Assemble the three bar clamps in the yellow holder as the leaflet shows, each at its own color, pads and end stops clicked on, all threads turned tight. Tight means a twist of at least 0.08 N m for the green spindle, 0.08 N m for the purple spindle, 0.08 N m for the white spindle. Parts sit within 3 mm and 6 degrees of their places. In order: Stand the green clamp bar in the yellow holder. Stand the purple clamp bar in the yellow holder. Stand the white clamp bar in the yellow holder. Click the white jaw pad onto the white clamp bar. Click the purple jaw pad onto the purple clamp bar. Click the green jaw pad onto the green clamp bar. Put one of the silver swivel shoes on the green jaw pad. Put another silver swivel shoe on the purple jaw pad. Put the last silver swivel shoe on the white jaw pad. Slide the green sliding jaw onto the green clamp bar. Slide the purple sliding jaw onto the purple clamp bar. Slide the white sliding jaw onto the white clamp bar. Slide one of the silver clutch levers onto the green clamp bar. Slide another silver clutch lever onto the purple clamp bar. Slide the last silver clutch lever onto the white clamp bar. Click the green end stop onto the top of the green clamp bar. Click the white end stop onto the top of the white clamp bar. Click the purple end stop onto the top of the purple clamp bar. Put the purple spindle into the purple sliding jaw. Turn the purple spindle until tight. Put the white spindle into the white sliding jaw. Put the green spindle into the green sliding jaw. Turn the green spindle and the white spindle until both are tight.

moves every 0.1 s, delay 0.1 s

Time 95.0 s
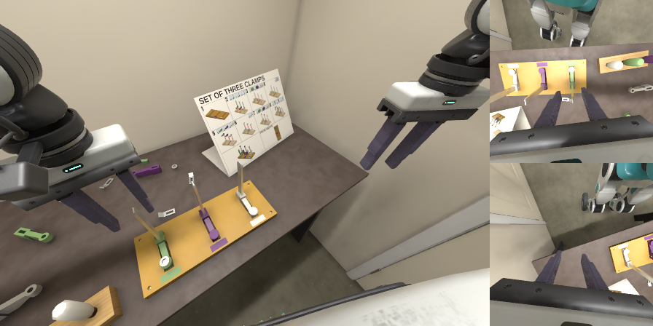C546 R574571317499600500400499491050e629531273 L444577290501600501423501436051e379520252

L478509540500488500500e503505506
L480522535500490500500
L485535526500493501500
L490545518501495501500
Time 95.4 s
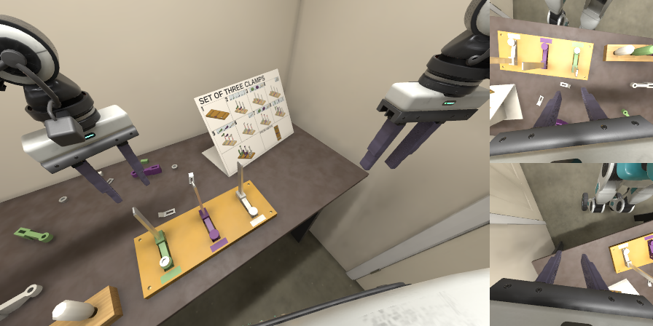C546 R574571317500600500400500491050e629531273 L435583306501600499435500424051e380521254

L495541509
L498530503501499500500
L499516501
hold
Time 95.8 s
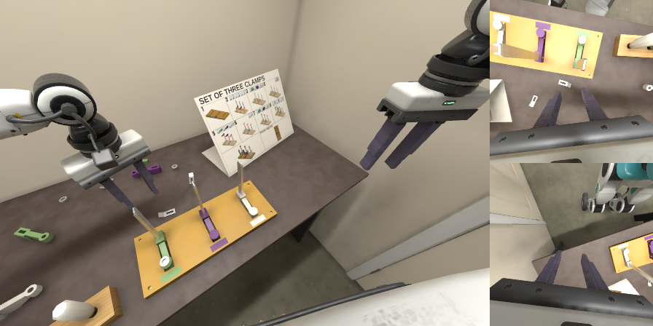C546 R574571317500600500400500491050e629531273 L433598310500600500438500422051e380528256

L500501500
hold
hold
hold
B504500495
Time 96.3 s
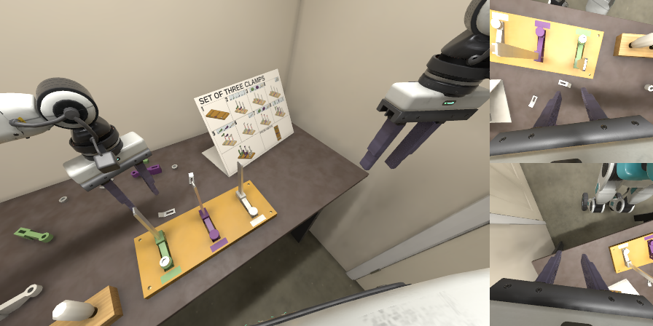C546 R574571317499600500400499491050e629531273 L433599310500600500438500422051e380529256

B515500481
B528499465
L501501503 B534499459
R501501502 B528499465
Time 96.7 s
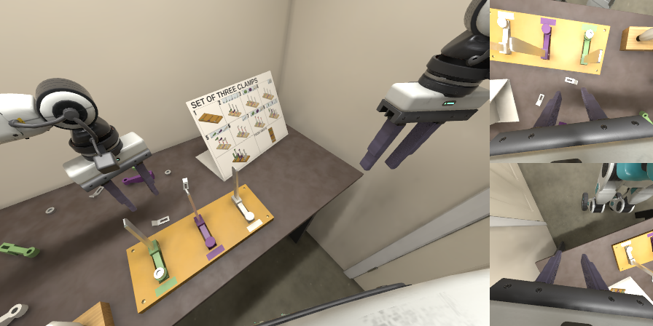C546 R574571317500600500400500491050e630531274 L433599310500600501438501422051e380529256

B514500482
hold
L499499497
R499500500
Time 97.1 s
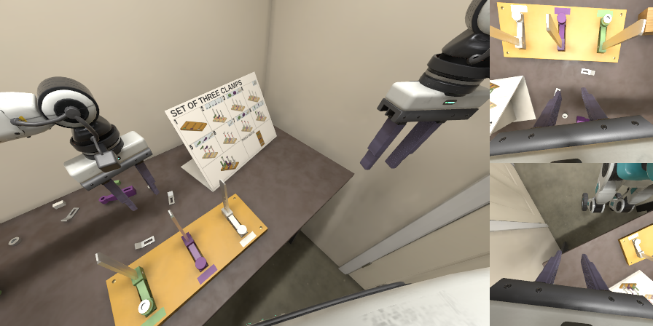C546 R574571317499600500400499491050e629531273 L433599310500600500437500422051e380529256

hold
hold
hold
L495501508500498500500
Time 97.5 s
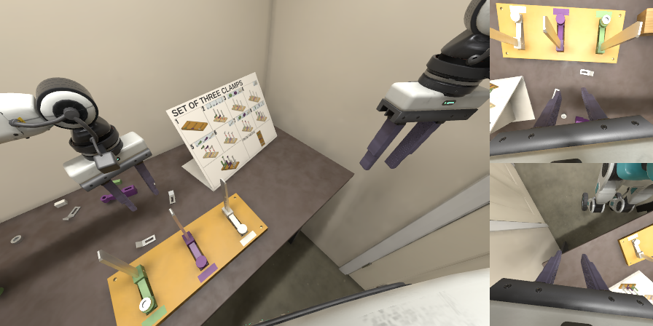C546 R574571317499600500400499492050e629531273 L433599310500600500437500422051e380529256

L490503518500495500500
L484509529500491500500
L479516538500489500500
L475521544500487500500
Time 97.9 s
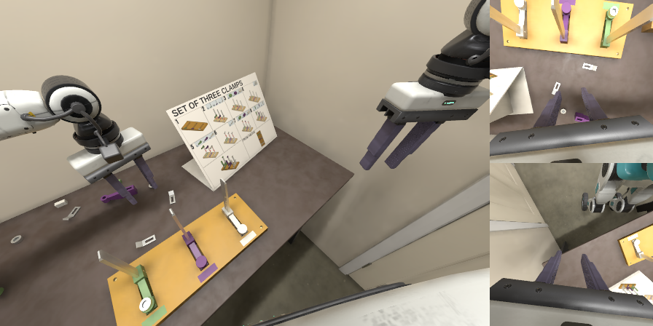C546 R574571317500600500400500491050e629531273 L428600317500600500444500417051e382530258

L474523546501486500500
L477522540501488501500
L482521532501491501500
L489518521501494501500
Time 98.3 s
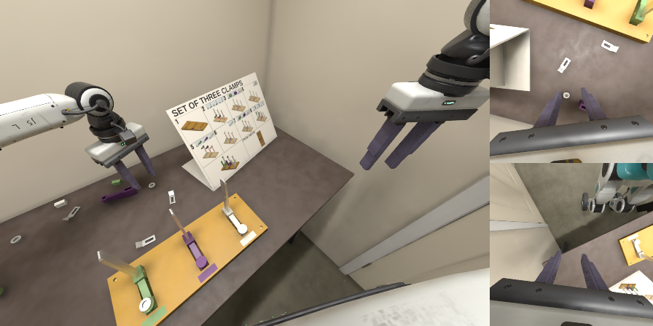C546 R574571317500600500400500491050e629531273 L418610336501600499461499408051e389536267

L494514511
L498508504501499500500
L499503501
hold
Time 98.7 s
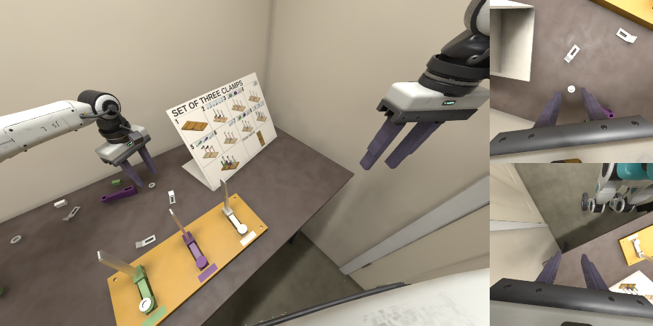C546 R574571317500600500400500491050e629531273 L414616342500600499466499406051e393539270

hold
hold
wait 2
L500499499
hold
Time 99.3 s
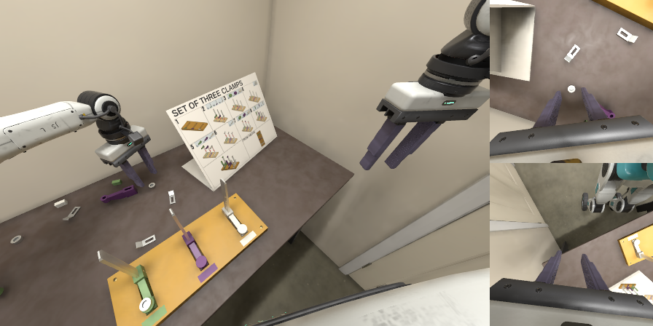C546 R574571317499600500400499491050e629531273 L414616342500600500466500406051e393539270

hold
hold
L500507500
L500515500500500501500
L499521500
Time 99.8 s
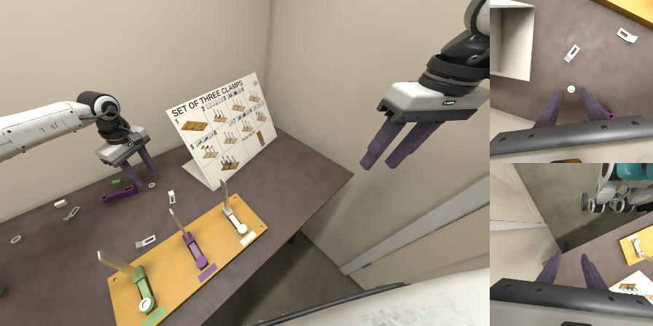C546 R574571317499600500400499491050e629531273 L414616341500600500466500406051e393540270

L500522500
L500518500
L500513500
L500506500
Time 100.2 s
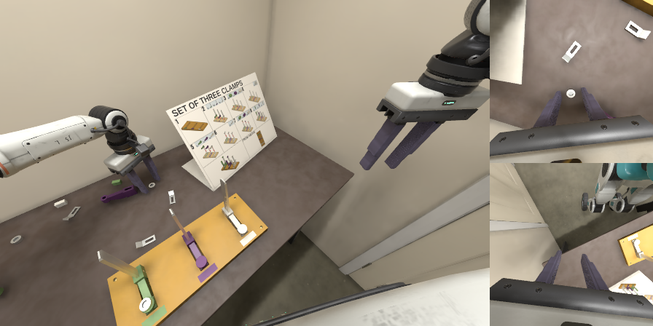C546 R574571317500600500400500491050e629531273 L414625341500600500466499406051e394544271

hold
hold
L500500500501500500460
L500500500501500500460
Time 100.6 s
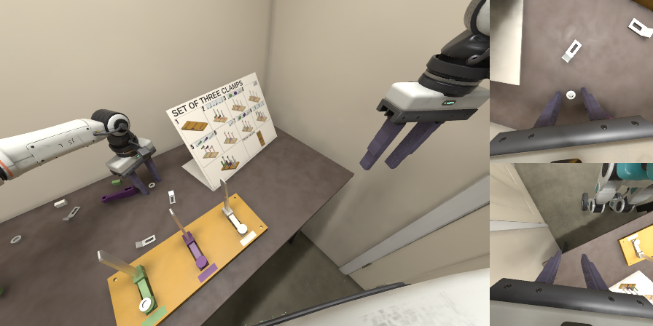C546 R574571317500600500400499491050e629531273 L414628341499600500466500406051e394545271

L500500500500500500460
L500500500500500500460
hold
hold
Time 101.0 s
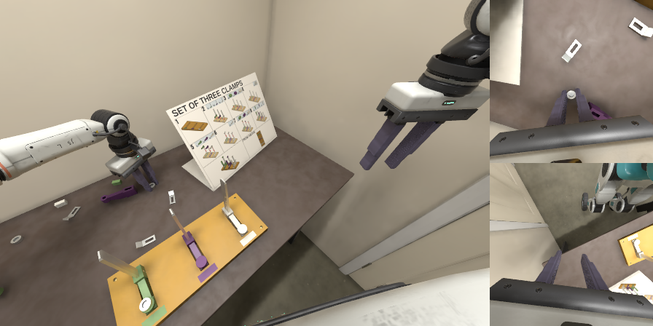C546 R574571317499600500400499491050e629531273 L414628341499600501466500406021e393545270

hold
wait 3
L502492498
L505482495499501500500
L511472488500503500500e491482494
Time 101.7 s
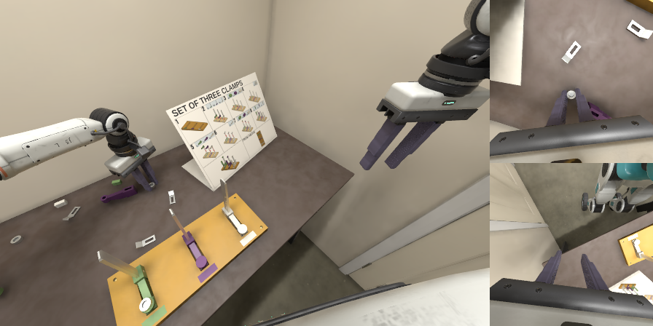C546 R574571317500600500400500491050e629531273 L415625341499600501466500406021e393544270

L517465481500505500500
L523460474499506500500
L527458470499507499500
L529459468499508499500
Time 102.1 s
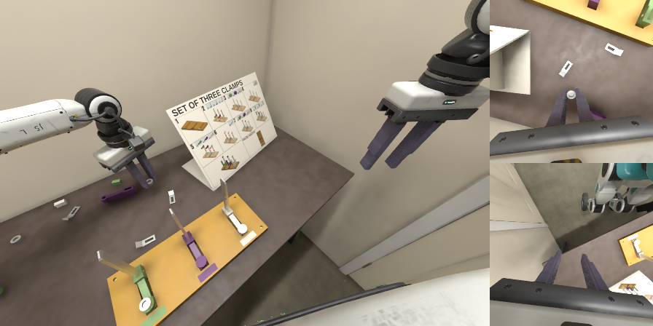C546 R574571317499600500400499491050e629531273 L423609332499600501459501409021e388535266

L530460467499508500500
L532462465498508500500
L533463464498508500500
L534466463499509500500
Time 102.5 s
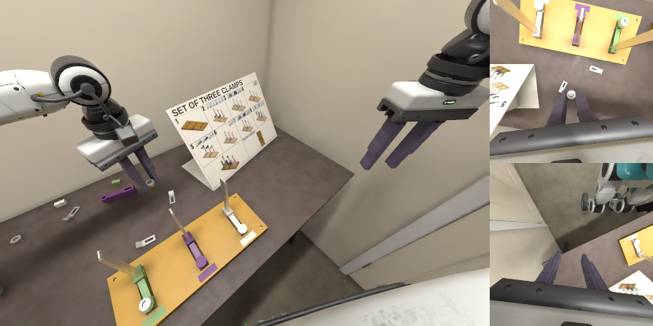C546 R574571317499600500400499491050e629531273 L437592317499600501448500415021e385527262

L535468462499509499500e505480500
L536471461499509499500
L537475460499510500500
L537485460499510500500
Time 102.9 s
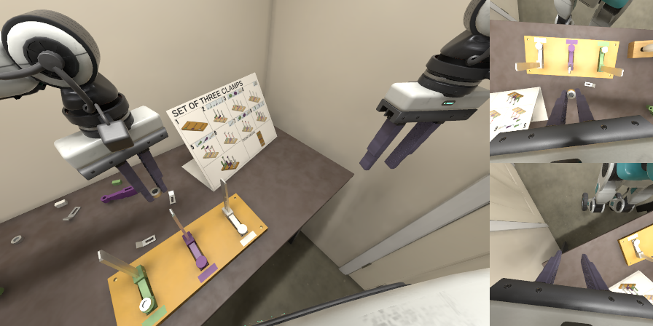C546 R574572317499600500400499491050e629531273 L452578300499600501436501423021e387519262

L536497462499509499500
L532516466499508499500e515499513
L527534472499507500500e515508516
L520547479499505499500e511518515
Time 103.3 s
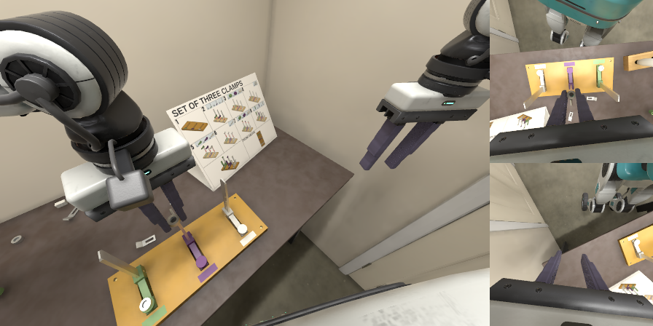C546 R574572317500600500400500491050e629531273 L467581285499600501427500432021e393515267

L513553486499504499500e509526514
L507553492e505527511
L504549496500501499500
L502537498
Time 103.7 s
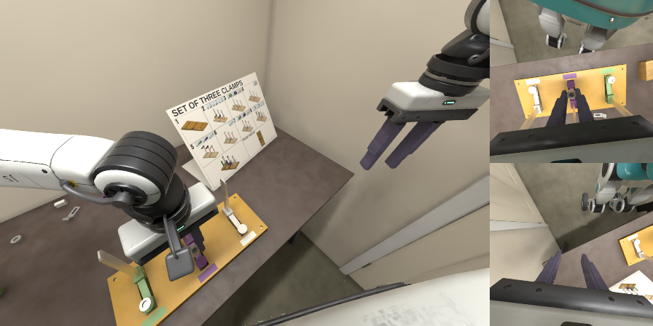C546 R574571317500600500400500491050e629531273 L472604279499600500424499436021e398525273

L501525499
L500512500
hold
hold
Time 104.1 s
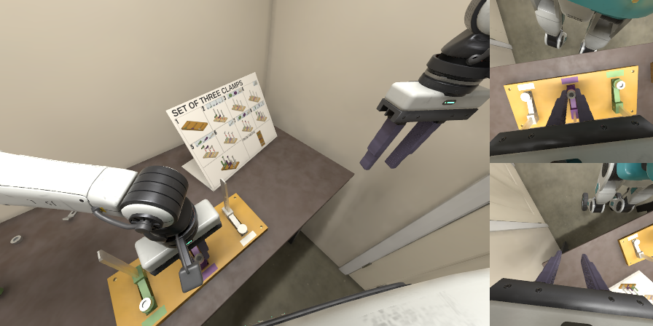C546 R574571317499600500400499491050e629531273 L472613279500600500423500436021e399532275

hold
L500500500
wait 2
L500506500
L500511500
L500511500
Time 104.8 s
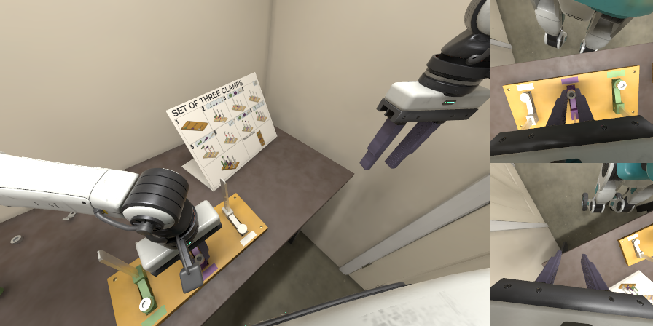C546 R574571317499600500400499491050e629531273 L472615279500600500423500436021e399533275

L500508500
L500504500
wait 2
L500500500500500500516
hold
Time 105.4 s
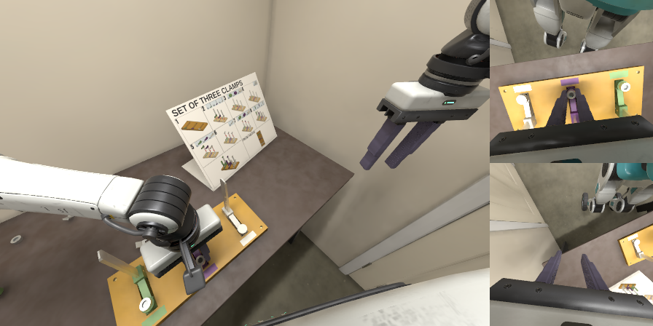C546 R574571317499600500400499491050e629531273 L472618279500600500423500436021e399535275

hold
hold
hold
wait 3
L500489500
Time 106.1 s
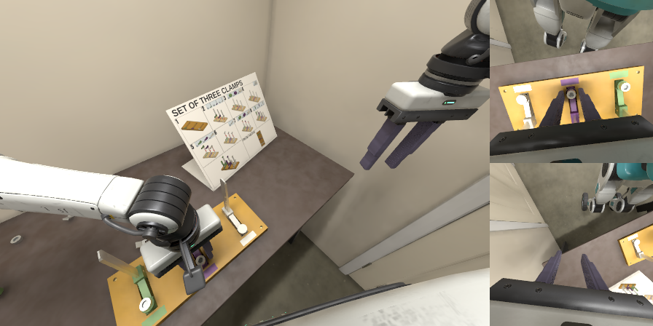C546 R574571317499600500400499491050e629531273 L472618279500600500423500436037e399535275

L500476500500500500513
L498462500
L495452501
L490446501e489468486
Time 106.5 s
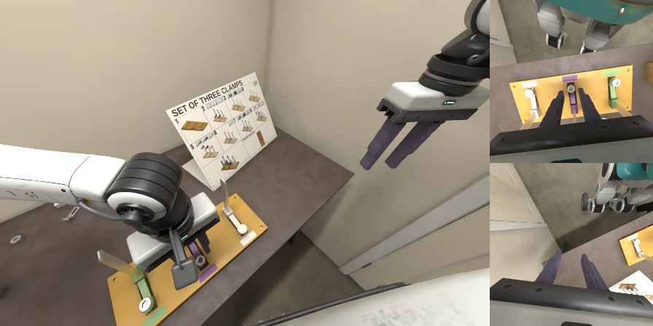C546 R574571317499600500400499491050e629531273 L472605279500600501423500436037e398529274

L484444501499499500500
L475446502
L465453504500498501500
L454465506500497501500
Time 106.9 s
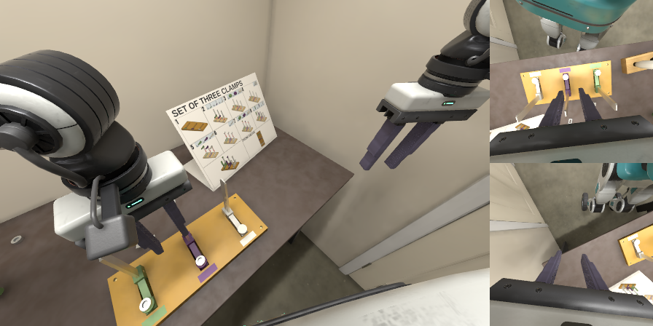C546 R574572317499600500400499491050e629531273 L463581280500600501424501435048e391517265

L446478506499497500500
L441490507499497500500e468510456
L439500507499497501500
L439505507500496501500
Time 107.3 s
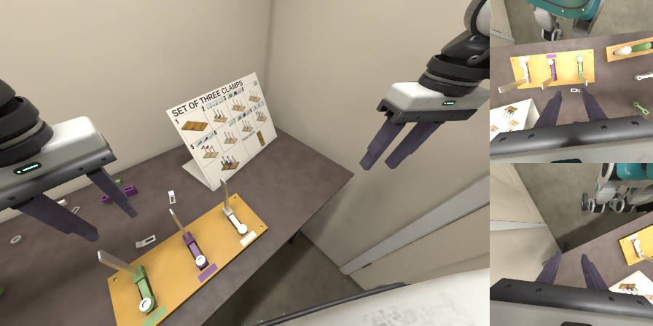C546 R574572317499600500400499491050e630531273 L443572282501600500427501432050e377518247

L439508507500496501500
L438511507500496502500
L439514507500497502500
L440516507500497501500
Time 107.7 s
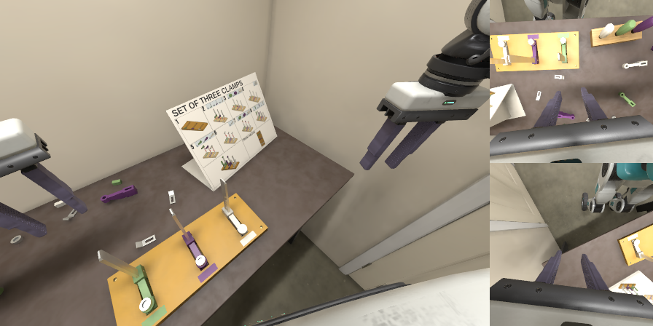C546 R574571317499600500400499491050e629531273 L413576285501600501431501427050e368527229

L440518507500496501500e495509475
L440521507500496501500e497507480
L441523507500497501500e498507485
L442525507500497502500
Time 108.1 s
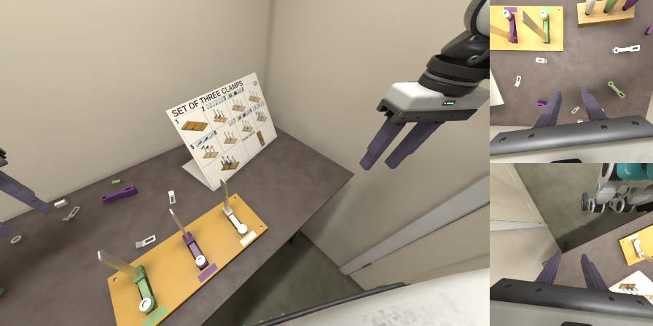C546 R574572317499600500400499491050e629531273 L387584288501600500435501424050e366531218

L443527506500497502500
L444529506500497501500
L444530506500497501500
L445532506500497502500
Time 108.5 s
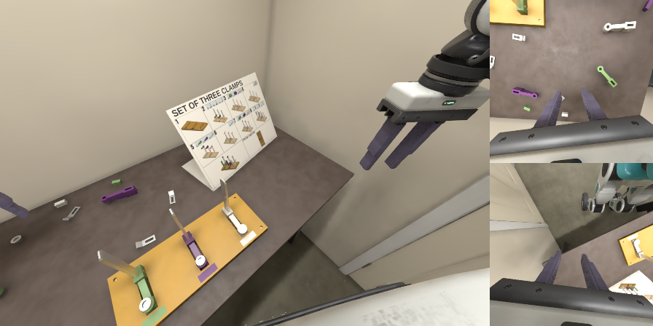C546 R574571317499600500400499491050e629531273 L365594290501600500438501422050e365534215

L448534505500497502500
L454534505500497501500
L461531504
L474526502501499502500
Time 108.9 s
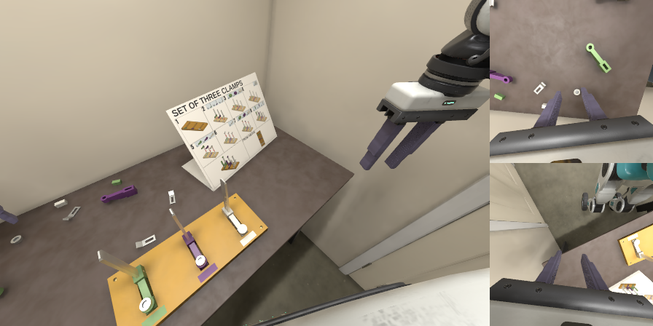C546 R574571317499600500400499491050e629531273 L341609292502600500442501419050e366537221

L486520501
L494511500500499502500
hold
hold
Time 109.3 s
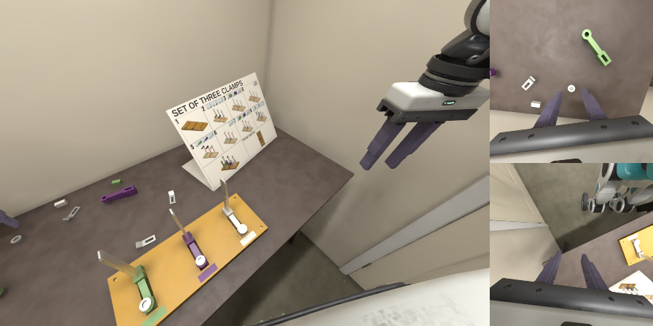C546 R574571317499600500400499491050e629531273 L336616293500600500443500418050e366539225

hold
hold
L500507500
L500515500
L500521499
